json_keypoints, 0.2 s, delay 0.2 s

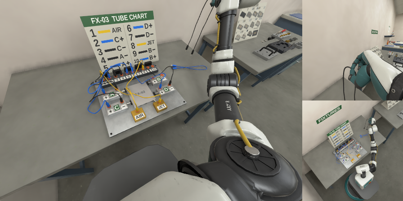R 624 -640 357, 78 -2 -63, 34 -83 44, 0, tips 18 37 106, 20 49 107, 7 45 63, -10 43 56, -22 42 51. Base. Head -27 48. Camera 142 -41 486, 46 -30 -84, -45 -89 7
{"arm": {"points": [530.9, -638.4, 432.3, 620.8, -632.1, 352.4, 627.6, -648.7, 361.2], "thumb": [17.7, 37.2, 106.1], "index": [19.5, 48.9, 107.4], "middle": [6.7, 45.2, 62.5], "ring": [-10.0, 42.8, 55.9], "little": [-21.8, 41.5, 51.1]}, "base": [0.0, 0.0, 0.000], "head": [-0.469, 0.838]}

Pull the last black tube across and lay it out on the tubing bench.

{"arm": {"points": [530.7, -638.5, 432.4, 620.6, -632.1, 352.6, 627.4, -648.7, 361.4], "thumb": [21.1, 59.1, 90.8], "index": [24.7, 29.2, 90.4], "middle": [6.6, 44.5, 63.2], "ring": [-10.2, 43.1, 55.8], "little": [-21.2, 40.8, 51.3]}, "base": [0.0, 0.1, -0.001]}
